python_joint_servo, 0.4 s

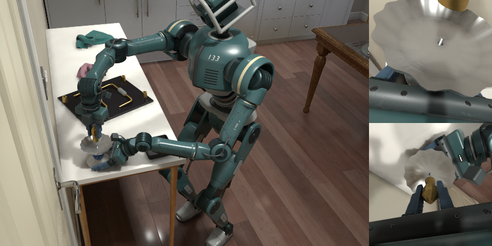R joints 93 11 -91 53 -87 92 -166, 591 -79 149, 0 0 -100, -47 88 0, 27. L joints 31 3 -41 79 -153 41 -5, 586 -81 15, 63 -60 -49, -69 -72 0, 94. Torso joints 376. Base. Camera 1119 964 1066, -55 -58 -60, -75 67 4
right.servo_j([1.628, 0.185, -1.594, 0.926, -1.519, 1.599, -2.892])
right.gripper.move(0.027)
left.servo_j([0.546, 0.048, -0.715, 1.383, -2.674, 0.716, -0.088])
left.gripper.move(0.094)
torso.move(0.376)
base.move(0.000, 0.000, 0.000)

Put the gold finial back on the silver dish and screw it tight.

right.servo_j([1.582, 0.198, -1.609, 0.950, -1.540, 1.553, -2.882])
right.gripper.move(0.000)
left.servo_j([0.548, 0.043, -0.716, 1.369, -2.680, 0.716, -0.087])
left.gripper.move(0.084)
